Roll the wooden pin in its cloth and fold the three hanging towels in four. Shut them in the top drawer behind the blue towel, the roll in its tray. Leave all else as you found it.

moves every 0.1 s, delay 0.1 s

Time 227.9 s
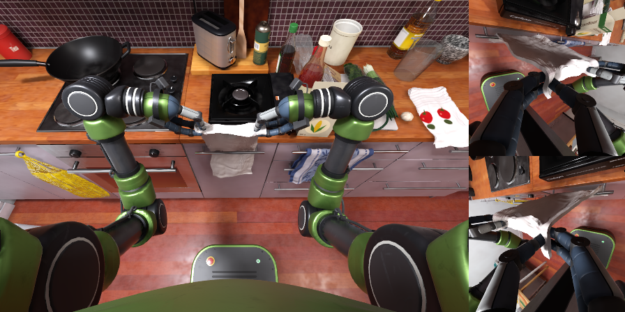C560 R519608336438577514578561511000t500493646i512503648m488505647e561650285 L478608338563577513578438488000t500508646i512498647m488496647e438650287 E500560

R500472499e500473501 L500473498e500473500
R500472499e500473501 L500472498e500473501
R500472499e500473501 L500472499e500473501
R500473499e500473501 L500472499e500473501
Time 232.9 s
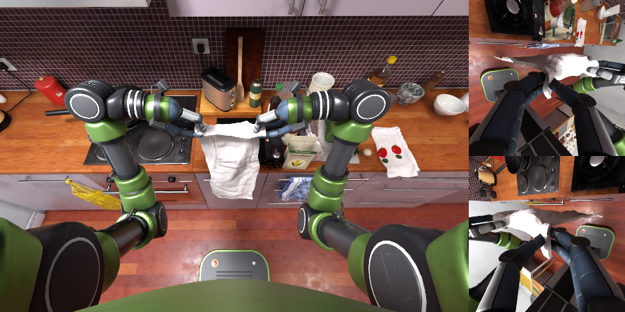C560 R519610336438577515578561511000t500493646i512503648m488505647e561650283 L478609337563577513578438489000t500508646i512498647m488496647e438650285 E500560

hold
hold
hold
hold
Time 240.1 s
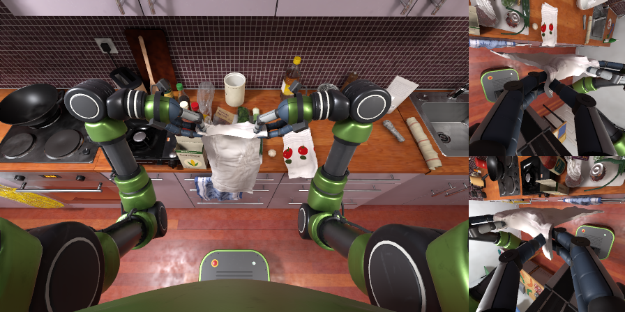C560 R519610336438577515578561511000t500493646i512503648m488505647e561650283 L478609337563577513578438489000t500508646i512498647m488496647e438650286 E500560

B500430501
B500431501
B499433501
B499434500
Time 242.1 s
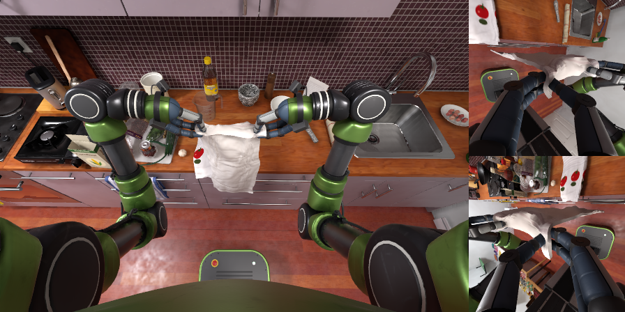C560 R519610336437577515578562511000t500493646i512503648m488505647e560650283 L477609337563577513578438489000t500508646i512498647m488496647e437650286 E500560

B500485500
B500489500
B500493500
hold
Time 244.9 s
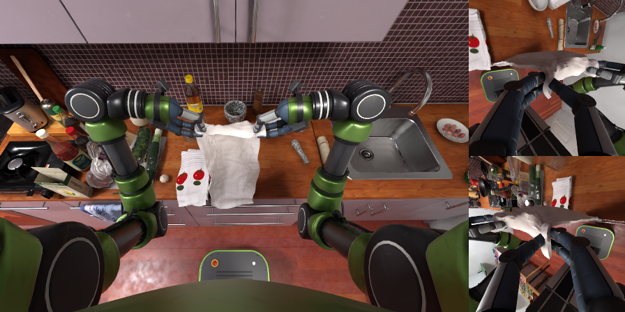C560 R519610336438577514578561511000t500493646i512503648m488505647e560650283 L478610337563577513578438489000t500508646i512498647m488496647e438649285 E500560

hold
hold
hold
hold
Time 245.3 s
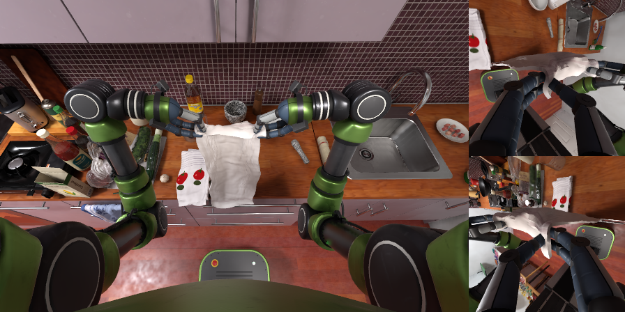C560 R519610336438577515578561511000t500493646i512503648m488505647e561650284 L478609337563577513578438488000t500508646i512498647m488496647e438650286 E500560

hold
hold
hold
hold
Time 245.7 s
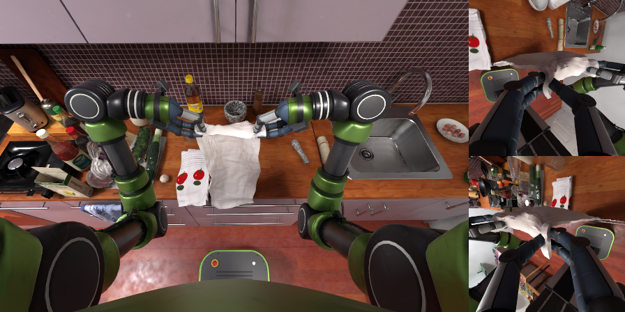C560 R519610336438577514578561511000t500493646i512503648m488505647e561650283 L478609337563577513578438489000t500508646i512498647m488496647e438650285 E500560

hold
hold
hold
hold
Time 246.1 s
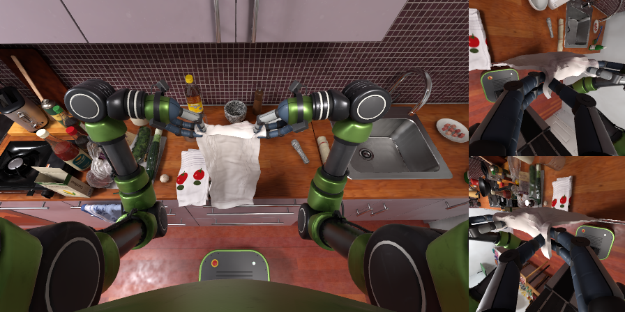C560 R519610336438577515578561511000t500493646i512503648m488505647e561650283 L478609337563577513578438489000t500508646i512498647m488496647e438650286 E500560

hold
hold
hold
hold
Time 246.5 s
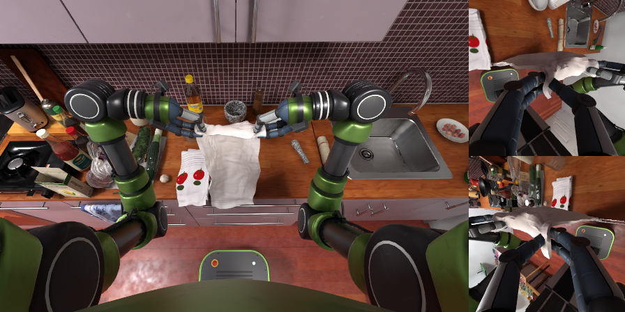C560 R519610336438577515578561511000t500493646i512503648m488505647e561650283 L478609337563577513578438489000t500508646i512498647m488496647e438650285 E500560

hold
hold
hold
hold
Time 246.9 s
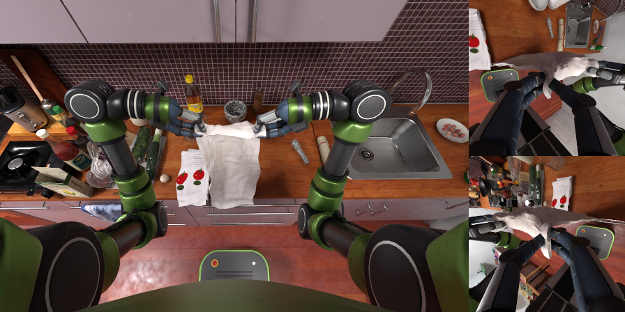C560 R519610336438577515578561511000t500493646i512503648m488505647e561650283 L478609337563577513578438489000t500508646i512498647m488496647e438650286 E500560

hold
hold
hold
hold
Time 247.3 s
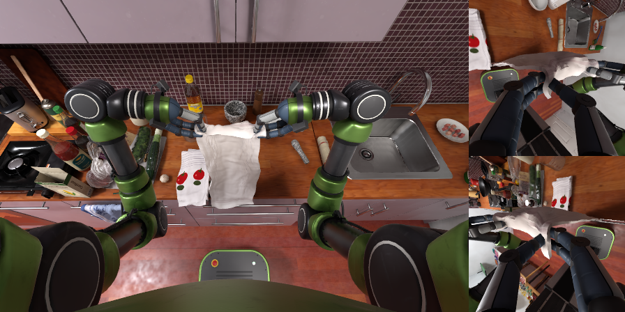C560 R519610336438577515578561511000t500493646i512503648m488505647e561650283 L478609337563577513578438489000t500508646i512498647m488496647e438650286 E500560

hold
R503503499 L502503499
R506508500 L505508499
R511514501501500500500 L509514500501500500500
R515518502 L512519500502500501500
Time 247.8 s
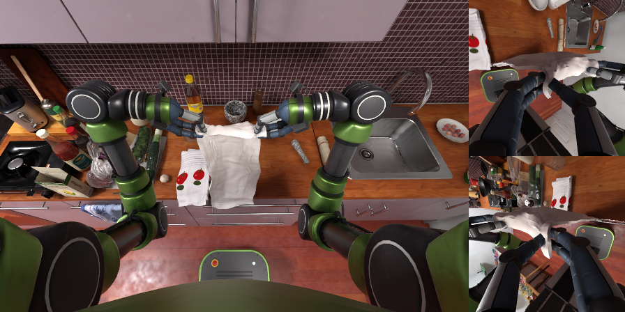C560 R520611336438577514578561511000t500493646i512503648m488505647e561651281 L479611337563577513578438488000t500508646i512498647m488496647e439651283 E500560

R517520502 L514521501
R518522503501500499500 L515523502502499501500
R517523505 L514523504
R515523508502500499500 L512523506502499501500
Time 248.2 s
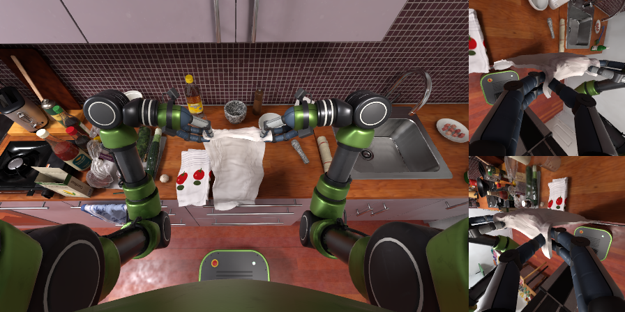C560 R525617337438577515578561512000t500493646i512503648m488505647e562652277 L483617338562577514578439487000t500508646i512498647m488496647e441652279 E500560

R513524512503500499500 L510524510503500501500
R511525517504500499500 L508526515504500501500
R508526522505501499500 L506527522505500501500
R505525527506501498500 L503525527507499501500
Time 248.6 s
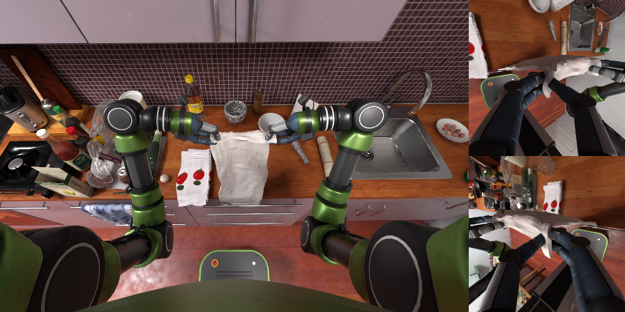C560 R529626342438577517579560514000t500493646i512503648m488505647e562653274 L487626342561577517579440486000t500508646i512498647m488496647e443654273 E500560

R502522531507501498500 L501522531507499501500
R501519534507501498500 L499519534507499501500
R500514536507501499500 L499514536507499501500
R500510538507500499500 L498510538507500501500
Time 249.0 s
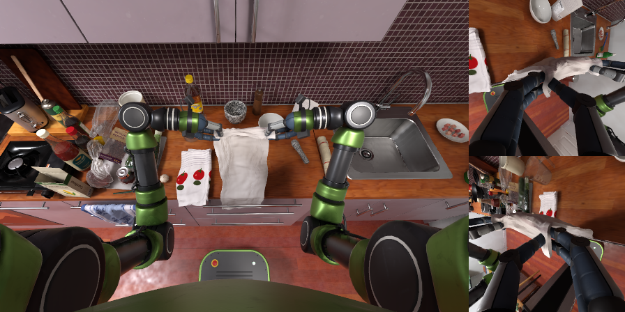C560 R531634352440576523580558517000t500493646i512503648m488504647e562653275 L488634352561576523580442482000t500508646i512498647m488496647e444654274 E500560

R500506539508500499500 L498506539507500501500
R500502539508500499500 L498502540507499501500
R500501540507501499500 L499501540507499501500
R500500539507501499500 L499500540507499501500
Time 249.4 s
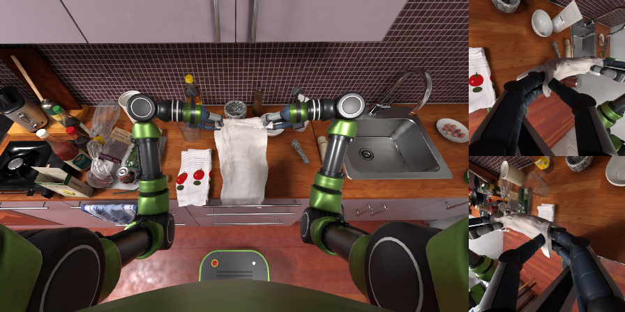C560 R531637365440575529580555522000t500493646i512503648m488504647e562651281 L488637365560575528580444478000t500508646i512498647m488496647e444652280 E500560

R500499539507501500500 L498500540507499501500
R500499538507501500500 L498499539507499500500
R500499533506501500500 L498499533506500500500
R500499526505501499500 L498499525505500500500
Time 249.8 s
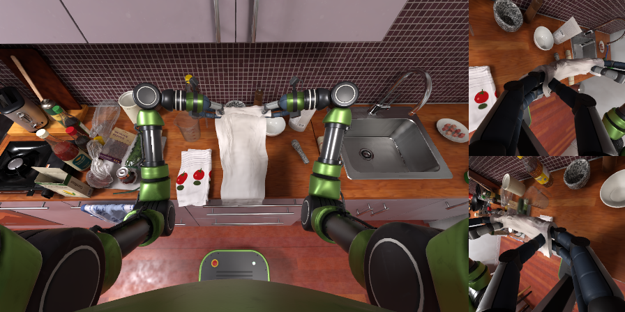C560 R531638379441573535581553526000t500493646i512503648m488504647e563647289 L488638379559573534581447474000t500508646i512498647m488496647e443649288 E500560

R500498515 L498498515
R500498506
hold
hold
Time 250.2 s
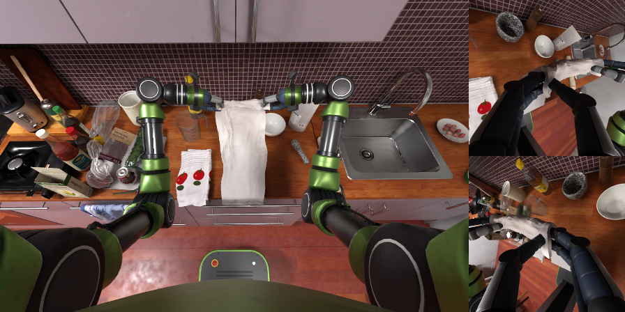C560 R531638386442572538581552527000t500493646i512503648m488504647e564645292 L488638386559572537581448472000t500508646i512498647m488496647e443646292 E500560

R500498499500500500500
hold
hold
hold
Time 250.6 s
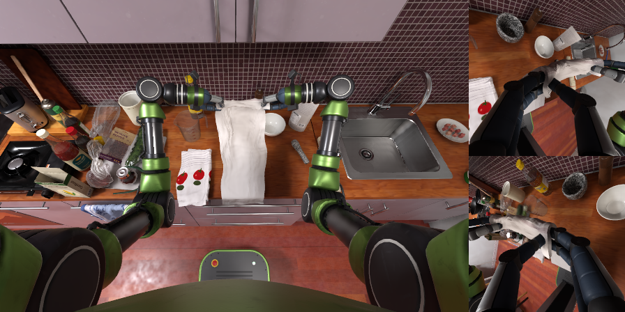C560 R531638386442572538581552527000t500493646i512503648m488504647e564645293 L488638386559571537581448472000t500508646i512498647m488496647e443647293 E500560

hold
hold
hold
hold
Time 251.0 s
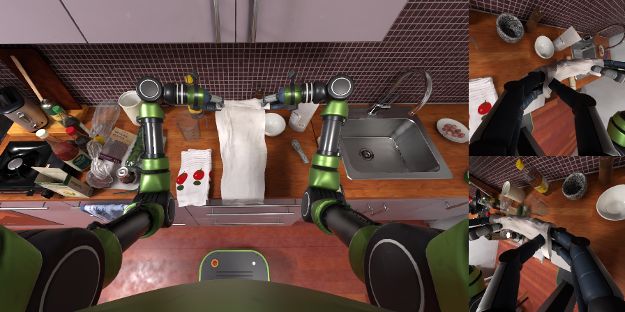C560 R531638386442572538581552527000t500493646i512503648m488504647e564645293 L488638386559571537581448472000t500508646i512498647m488496647e443646292 E500560

hold
hold
hold
hold
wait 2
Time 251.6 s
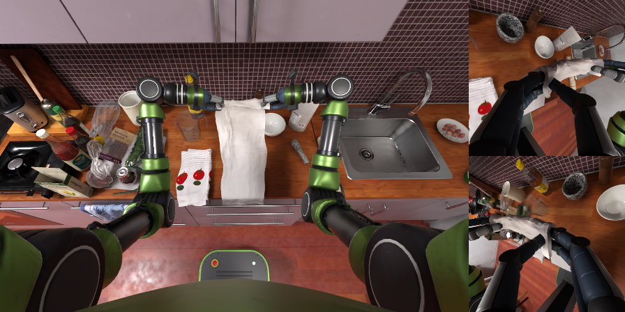C560 R531638386442572538581552527000t500493646i512503648m488504647e564645293 L488638386559571537581448472000t500508646i512498647m488496647e443646292 E500560

R500498500 L499498501
R500499503 L499498504
R500499507 L498498508
R500500510 L498499511
R500502512 L498503513
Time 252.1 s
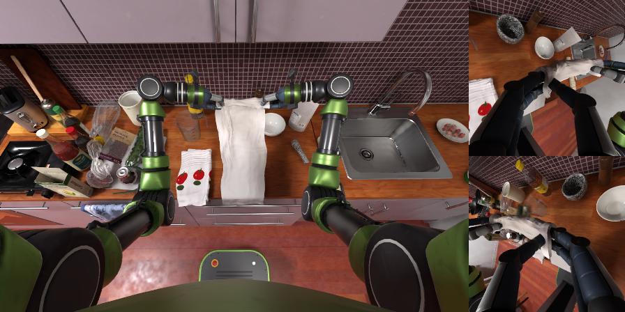C560 R531638388442572538581552527000t500493646i512503648m488504647e564645294 L488638388559571537581448472000t500508646i512498647m488496647e443646294 E500560

R500506513 L498507514
R500513513500500500500 L499513513
R500519511499500500500 L499519511500499501500
R500523510 L499522510
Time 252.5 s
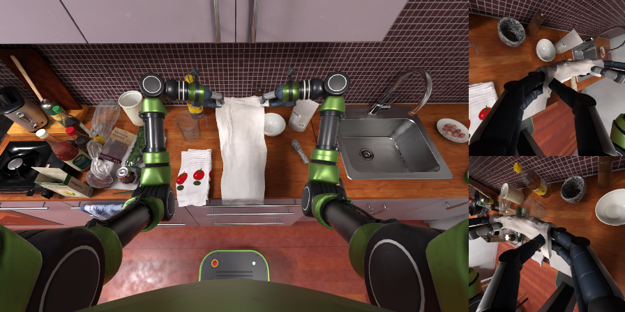C560 R531641392441572538581552527000t500493646i512503648m488504647e564643296 L488641393559571537581448472000t500508646i512498647m488496647e443644296 E500560

R500524510499500500500 L498524510499500501500
R500525510 L498525511499500500500
R500525511499500500500 L498525511499500500500
R500526511 L498525511
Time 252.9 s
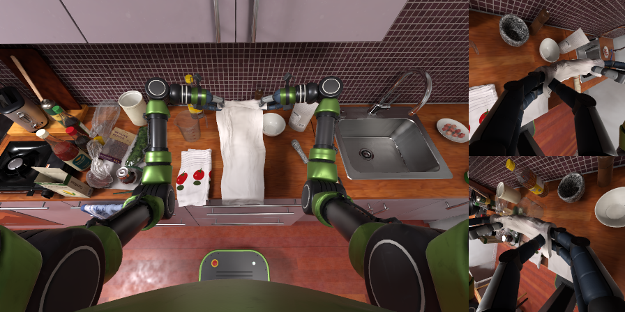C560 R530650396441572537581552527000t500493646i512503648m488504647e564642298 L488650397559572536581448473000t500508646i512498647m488496647e443644298 E500560

R500525510499501500500 L499524510499500500500
R500521508 L499521508
R500515505 L499516506499499500500
R500508503
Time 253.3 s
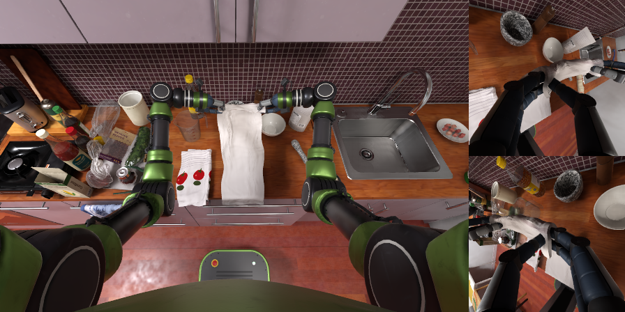C560 R530658400441572536581553526000t500493646i512503648m488504647e564641299 L488658400559573535581447473000t500508646i512498647m488496647e443643299 E500560

L499503501
hold
hold
R501499498499500500500
hold
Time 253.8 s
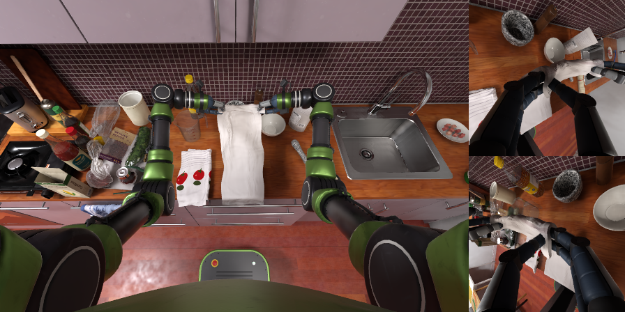C560 R530660401441572536581553526000t500493646i512503648m488504647e564641300 L488660401559573536581447474000t500508646i512498647m488496647e443642300 E500560

hold
R500499499
R500498499501500500500 L499498499
R500495500 L499495500501500500500
R500492501502500500500 L499492501502500500500
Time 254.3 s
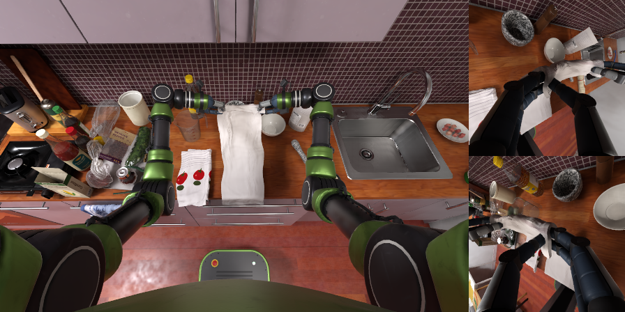C560 R530660401441573536581553525000t500493646i512503648m488504647e564641300 L488660401559573536581447474000t500508646i512498647m488496647e443642300 E500560

R500488503502500499500 L499488502
R500486504503500499500 L499486503503500500500
R501485504503500500500 L499484504503501500500
R501485504503500500500 L499485504503501500500
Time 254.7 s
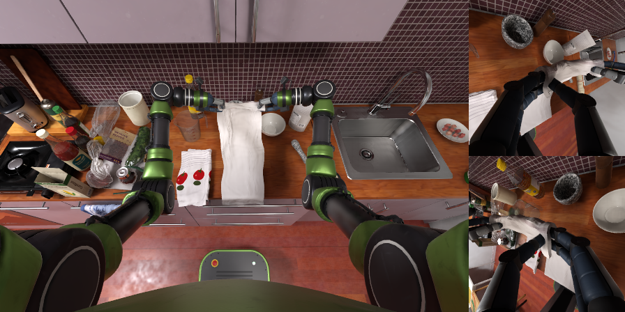C560 R530657402441572537581552527000t500493646i512503648m488504647e564640301 L488657402559572537581448473000t500508646i512498647m488496647e443642301 E500560

R501484504503500500500 L499484504503500500500
R500483505503500500500 L499484504503500500500
R500483505504500500500 L499484505503500500500
R500484505504500500500 L499484505503500500500
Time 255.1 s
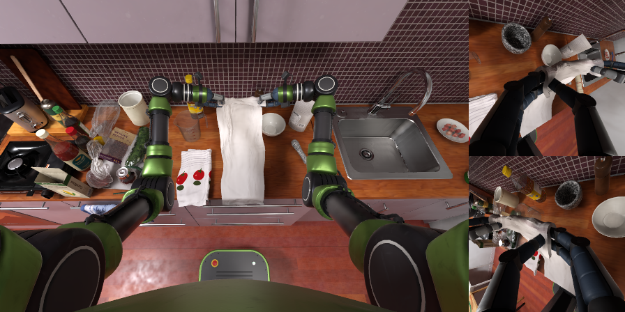C560 R530652404441571539581551528000t500493646i512503648m488504647e564639303 L488652404559571539581449471000t500508646i512498647m488496647e443641302 E500560

R500484504 L499484504503500500500
R500485504503500500500 L500485503503500500500
R501487503 L500487503503500500500
R501491502502500500500 L500491502
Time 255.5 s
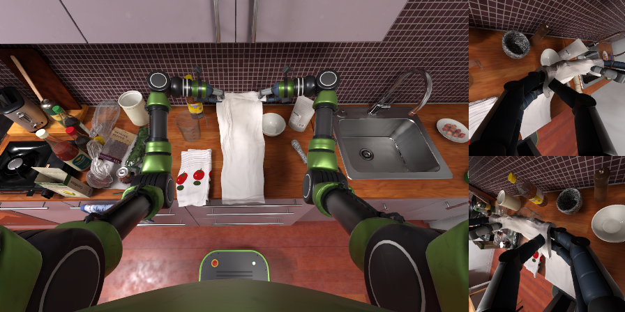C560 R530647406441570542581550530000t500493646i512503648m488504647e564638304 L488647406559569541581450469000t500508646i512498647m488496647e443639304 E500560

R501494500
hold
hold
hold
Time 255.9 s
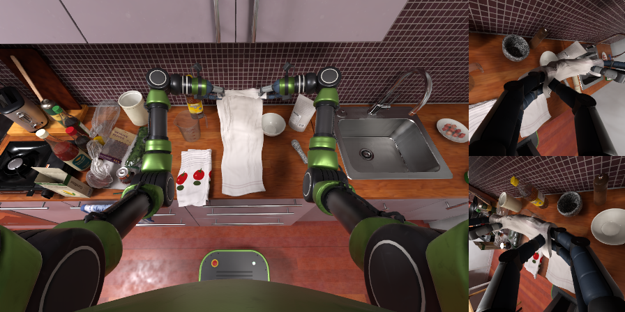C560 R531645407441569543581550531000t500493646i512503648m488504647e564637305 L488645407559569542581450468000t500508646i512498647m488496647e443639305 E500560

hold
L499499498
hold
hold
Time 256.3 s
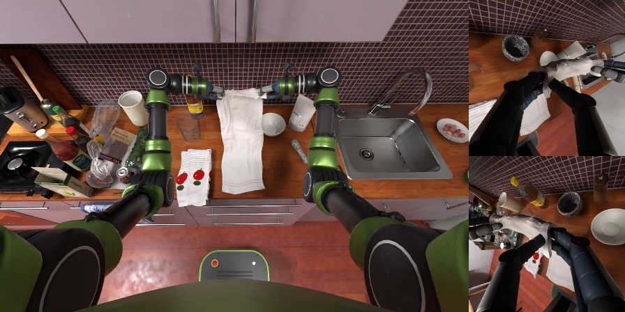C560 R531645407441569543581550531000t500493646i512503648m488504647e565637305 L488645407559569542581450468000t500508646i512498647m488496647e443639305 E500560

hold
hold
hold
hold
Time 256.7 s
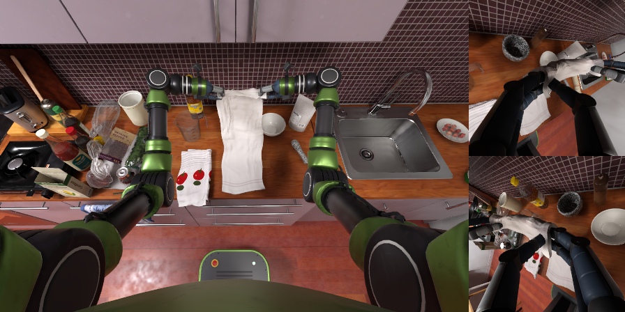C560 R531645407441569543581550531000t500493646i512503648m488504647e564637305 L488645407559569542581450468000t500508646i512498647m488496647e443639305 E500560

hold
hold
hold
hold
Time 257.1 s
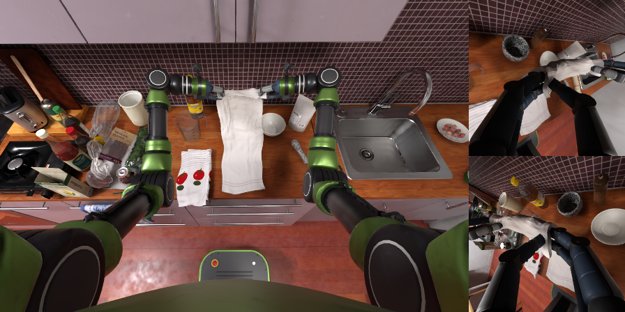C560 R531645407441569543581550531000t500493646i512503648m488504647e564637305 L488645407559569542581450468000t500508646i512498647m488496647e443639305 E500560

hold
hold
hold
hold
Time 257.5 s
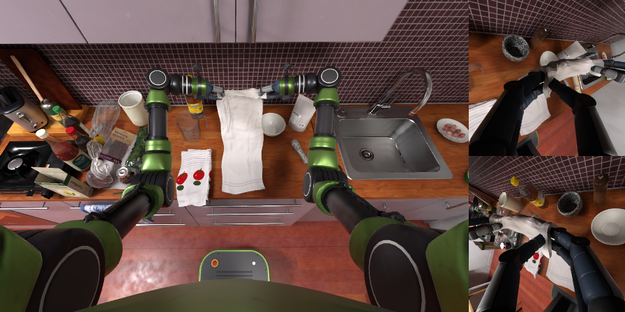C560 R531645407441569543581550531000t500493646i512503648m488504647e564637305 L488645407559569542581450468000t500508646i512498647m488496647e443639305 E500560

hold
R500504500 L499504500
R500510501499500500500 L499509501499500500500
R500518503498501500500 L499517503498500500500
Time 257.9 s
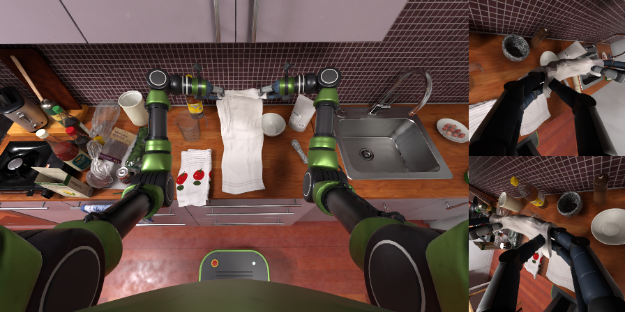C560 R531646407441569543581550531000t500493646i512503648m488504647e564637305 L488646407559569542581450468000t500508646i512498647m488496647e443639305 E500560

R500524505497501500500 L499523505497500500500
R500528505497501500500 L499528505497500501500
R500529504497500500500 L499530504497500501500
R501531500496500500500 L499531500496500500500
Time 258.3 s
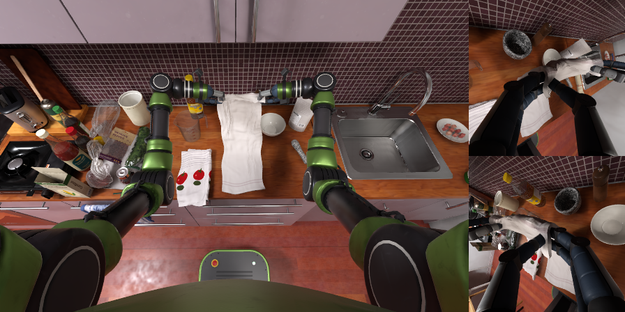C560 R530654409441570541581551529000t500493646i512503648m488504647e564637306 L488654409559570540581449470000t500508646i512498647m488496647e443638306 E500560

R501531495496500500500 L500532495496499500500
R501532488495500500500 L500532488495499500500
R501531482494500499500 L500532482494500500500
R502530476493500499500 L500530476493500500500
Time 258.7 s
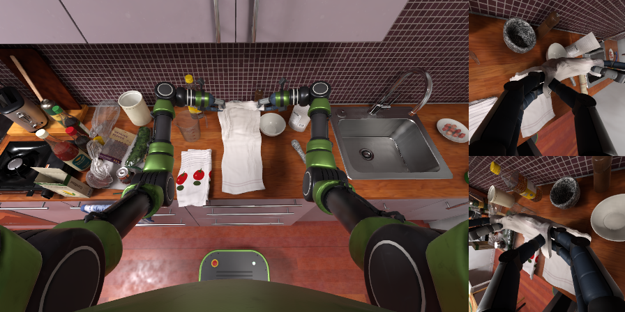C560 R531665407441572537581553526000t500493646i512503648m488504647e564637305 L488665407559572537581448473000t500508646i512498647m488496647e443639305 E500560

R502529473493500499500 L501529473493500500500
R502528472494500500500 L501528472493500501500
R502528471494500500500 L501528472494500501500
R502528471493500500500 L501528471494500500500
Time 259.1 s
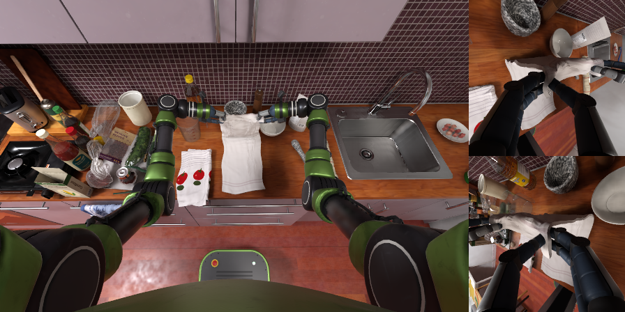C560 R531675399442575531581554522000t500493646i512503648m488504647e564641300 L488675399559575530581446477000t500508646i512498647m488496647e443642300 E500560

R502528471493500500500 L501528471494500500500
R502527471493500500500 L501528471493500500500
R502528471494500500500 L501528471493500500500
R502527472494500500500 L501528471493500500500
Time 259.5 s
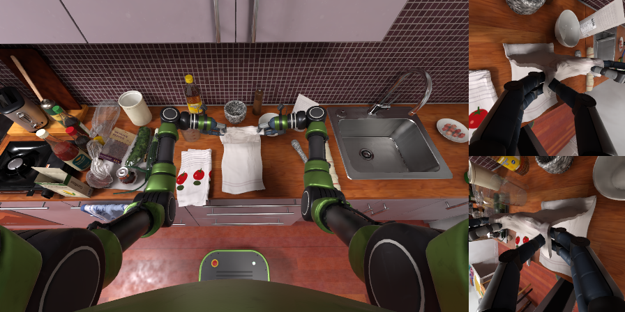C560 R531685389441577525581556518000t500493646i512503648m488504647e563645294 L489685390559577525581444481000t500508646i512498647m488496647e444646293 E500560

R502528471494500500500 L501528472494500500500
R502528471493500500500 L501528472494500500500
R502528471493500500500 L501528472493500500500
R502528471493500499500 L501528471493500500500
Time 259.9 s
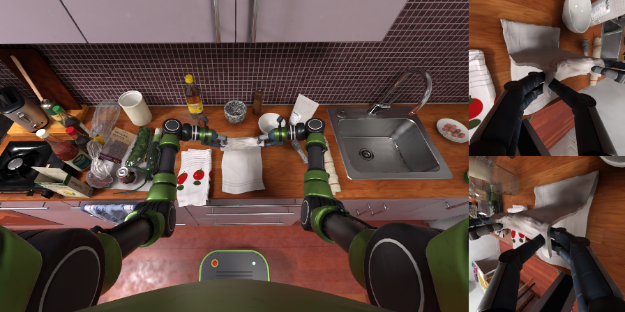C560 R532695380441578520581557514000t500493646i512503648m488504647e563648288 L489695380559579519581443485000t500508646i512498647m488496647e444649287 E500560

R502528472493500499500 L501528471493500500500
R502528471493500500500 L501528471493500500500
R502527472493500500500 L501528471493500500500
R501528471493500500500 L501528471493500500500
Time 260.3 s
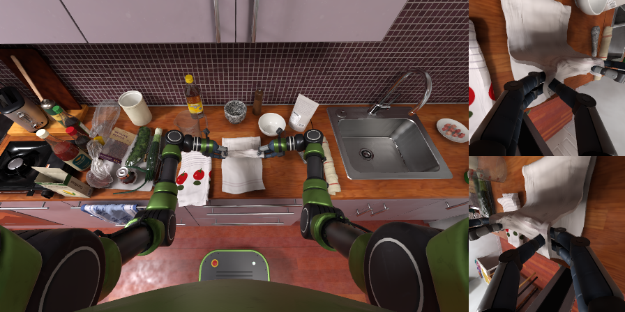C560 R532704371441580514581558509000t500493646i512503648m488504647e562650283 L490704371559580513581442490000t500508646i512498647m488496647e444651281 E500560

R501528472494500500500 L500528472494500500500
R502528471494500500500 L500528472494500500500
R502527472494500500500 L501527472494500500500
R502523476494500499500 L501523476494500500500
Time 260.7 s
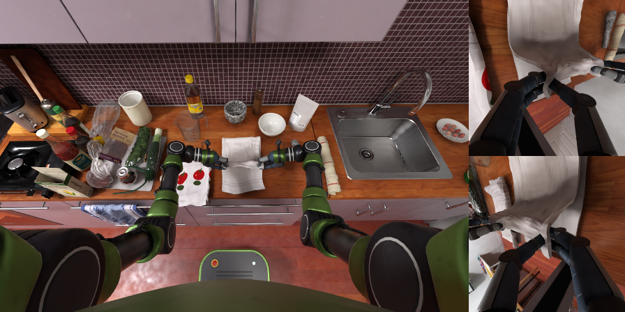C560 R533714361441580508581559505000t500493646i512503648m488504647e562652278 L490714362559581507581441494000t500508646i512498647m488496647e444653277 E500560

R501518481495500499500 L501518481
R501511488 L500511488497500501500
hold
hold
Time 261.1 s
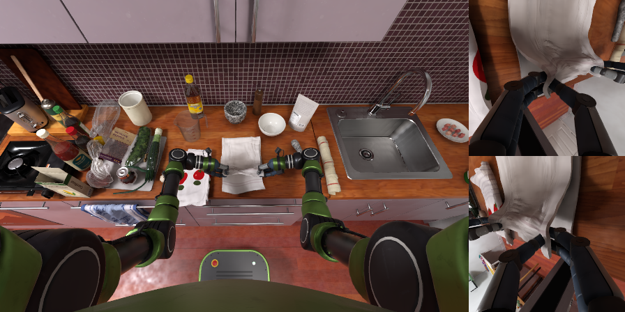C560 R533720356441581504581559502000t500493646i512503648m488504647e562653276 L490720356558581503581442497000t500508646i512498647m488496647e444654274 E500560

R500499499500500500500 L499500499500500500500
L499499499
hold
R500500498 L499500497
R501502496 L500502495
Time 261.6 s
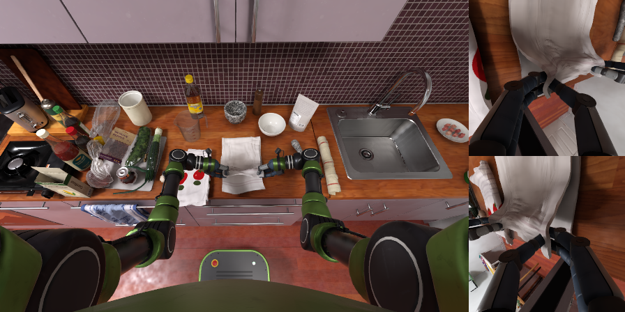C560 R533720355441581503581559502000t500493646i512503648m488504647e562653276 L490720356558581503581442497000t500508646i512498647m488496647e444654274 E500560

R501506494499500500500 L500506491499500500500
R502509491 L500509487
R502512488499500500500 L500512484498500500500
R502513487499500500500 L501513482
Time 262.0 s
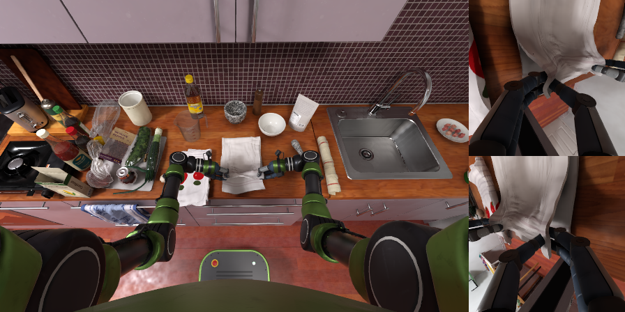C560 R533723353441581503581559501000t500493646i512503648m488504647e562653275 L490723353558581502581442498000t500508646i512498647m488496647e445654272 E500560

R502513486498500500500 L501513482498500499500
R502513486 L501513481
R502512487 L500512484
R502510490499500500500 L500510486499500500500
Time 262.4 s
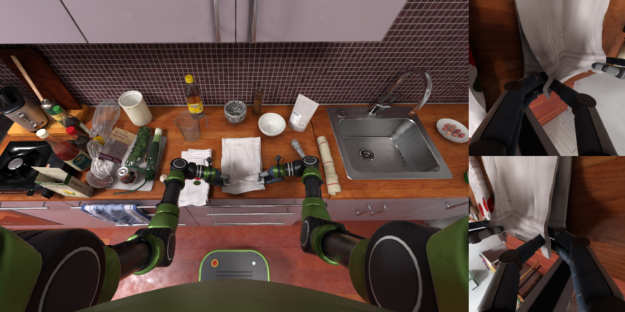C560 R534728349441581501581559500000t500493646i512503648m488504647e562653274 L491728346559581500581441499000t500508646i512498647m488496647e445655269 E500560

R502507493 L500507490
hold
hold
hold
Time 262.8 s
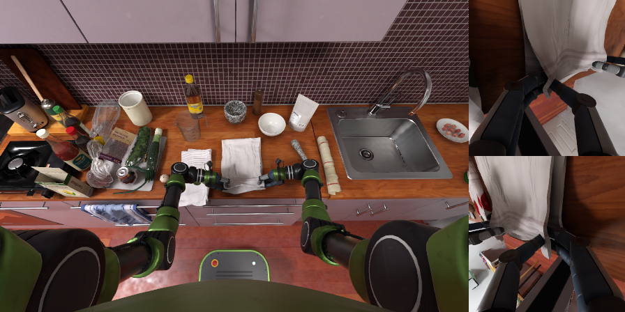C560 R534730347441581501581559500000t500493646i512503648m488504647e562653273 L491730344559581500581441499000t500508646i512498647m488496647e445655268 E500560

hold
R500499494t500525485i500480488m500482489 L499499494t500476486i500518490m500520489
R500498490t500509493i500495495m500496495 L499499490t500491494i500503496m500505495
Rt500491499i500513499m500512499 L499499490t500508499i500486500m500488499
R501497494t500484500i500518500m500517500 L499498494t500515500i500486499m500483499
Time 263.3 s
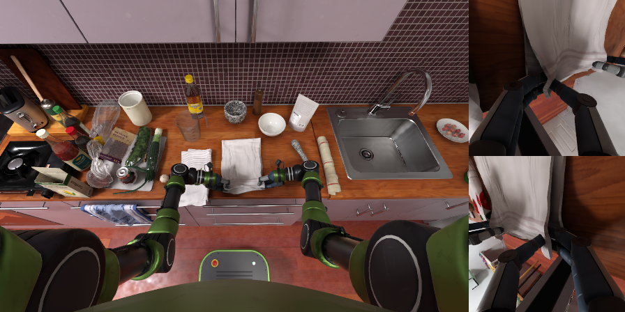C560 R534730345441581501581559500000t500492645i512504647m488506646e562654272 L491730342559581500581441499000t500508645i512498646m488495647e445655266 E500560

Rt500484501i500519500m500518501 L498497497t500516501i500480500m500482500
R502497499t500490500i500511500m500510500 L498497499t500510501i500487501m500490501
R504497500t500497500i500504500m500503500 L496497500t500503500i500493501m500496500
R507497500 L493497500
